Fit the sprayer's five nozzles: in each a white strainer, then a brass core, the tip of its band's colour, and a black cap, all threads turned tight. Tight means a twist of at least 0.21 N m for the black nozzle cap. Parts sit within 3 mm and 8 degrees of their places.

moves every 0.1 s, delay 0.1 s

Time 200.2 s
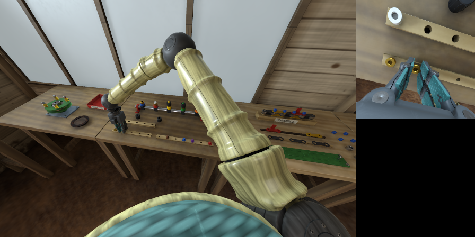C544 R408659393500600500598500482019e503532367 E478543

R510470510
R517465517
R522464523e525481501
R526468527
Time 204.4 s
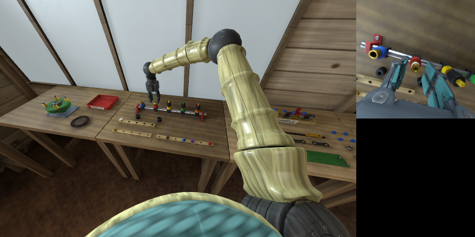C544 R458637447500600500598500482044e544531376 E478543

R522482480
R533483472
R540487466
R542493464
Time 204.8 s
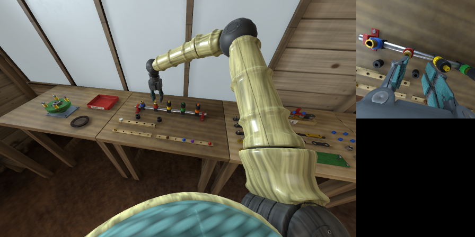C544 R467630440500600501598500482044e555522373 E478543

R543497463
R543500463
R543501463
R542503463e541487481
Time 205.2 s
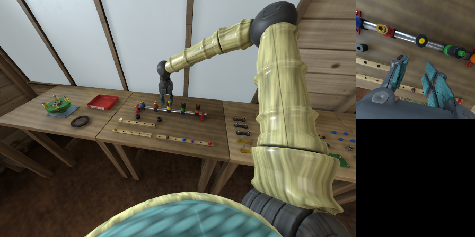C544 R486628424500600501598500482044e576513366 E478543

R542505463
R542507463
R543509464
R543510464
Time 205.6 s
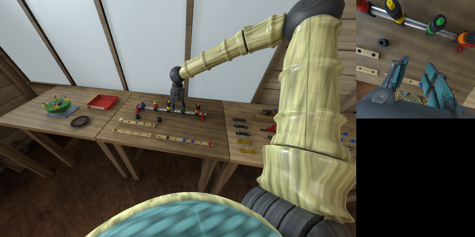C544 R504630408500600501598500482044e594509357 E478543

R542511464
R541512464
R541513465
R541515465
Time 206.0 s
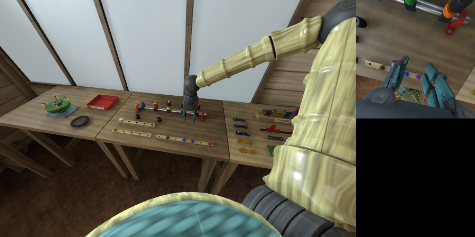C544 R522635392499600500598501482044e613509348 E478543

R541517465
R540519466
R538521467
R532522472
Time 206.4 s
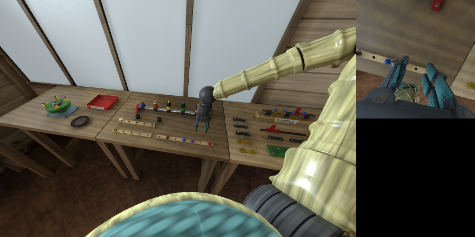C544 R540642377499600500598501482044e631514337 E478543

R525521479
R516517487
R509512492
R505507495
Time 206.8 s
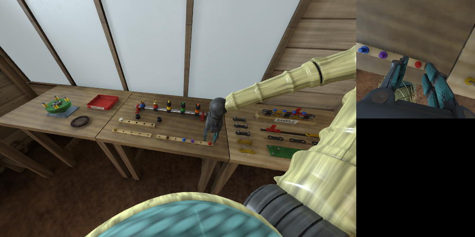C544 R551651367499600500598501482044e641520331 E478543

R502503498
R501501499
R500501500
hold
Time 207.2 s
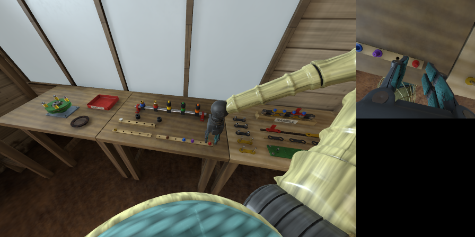C544 R553653366500600500598500482044e641521331 E478543

hold
hold
R500502499
R500505499
R500508500
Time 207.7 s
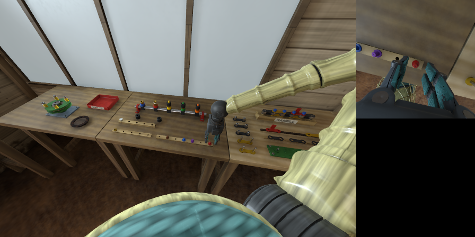C544 R553653366500600500598500482044e641521331 E478543

R500510500
R499511500
R499510500
R499506500
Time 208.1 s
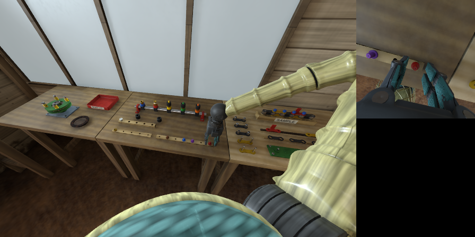C544 R553658366500600500598500482044e640523334 E478543

R500503500
hold
hold
R499500500501500500463
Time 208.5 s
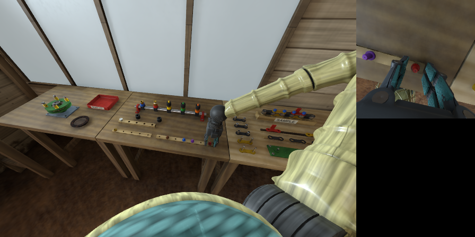C544 R553660366500600500598500482044e639524335 E478543

Re503504499
hold
hold
hold
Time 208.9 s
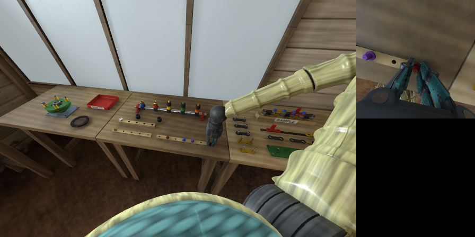C544 R553660366500600500598500482007e640525334 E478543

hold
hold
hold
R500494500
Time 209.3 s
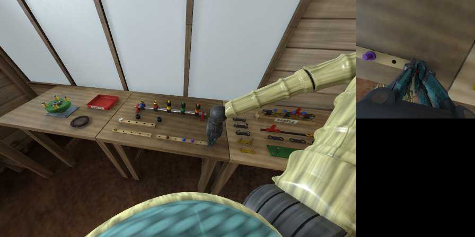C544 R553660366500600500598500482007e640525334 E478543

R498488500
R492479505500495500500
R485473512500490500500
R477469520500489500500
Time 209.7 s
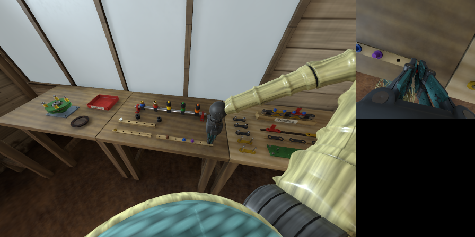C544 R551653368500600501599500487007e640522333 E478543

R471470525499488500500
R466473527499488500500
R465477529500488500500
R463480531501488500500
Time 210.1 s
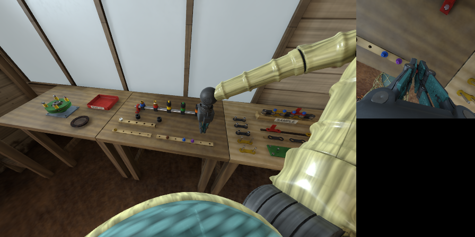C544 R538641379500600500600500505007e630515338 E478543

R463482531500489500500
R462484531500489500500
R462486532500488501500
R462488533501488501500
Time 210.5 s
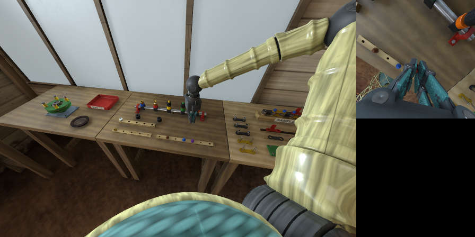C544 R521633393501600500598499522007e614510347 E478543

R462490533501489501500
R461491533500489501500
R461492533500488500500
R461493533501488500500
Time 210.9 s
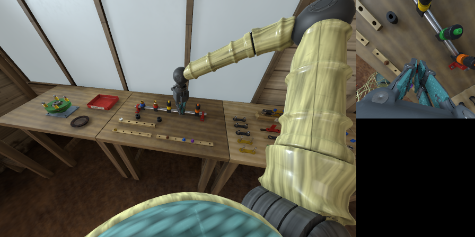C544 R504629408500600499592500539007e599511357 E478543

R461494533501489501500
R461496534501489501500
R461497534501488500500
R461498534501488500500
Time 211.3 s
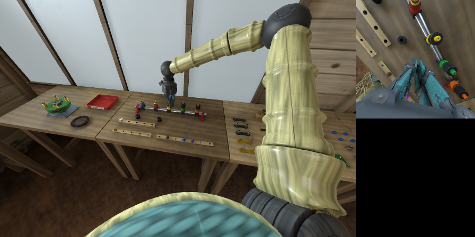C544 R487627422500600499584500555007e582515365 E478543

R461500534501489501500
R462502534501489501500
R463504533501488500500
R467506529501488500500
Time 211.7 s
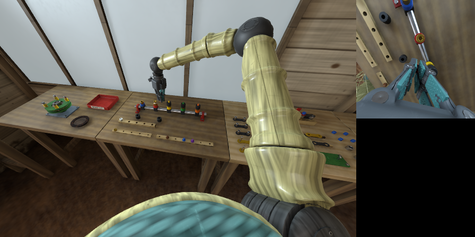C544 R470627437500600499573501569007e564523373 E478543

R474507523501489500500
R483506516501489500500
R490505511502489501500
R495504506502492501500
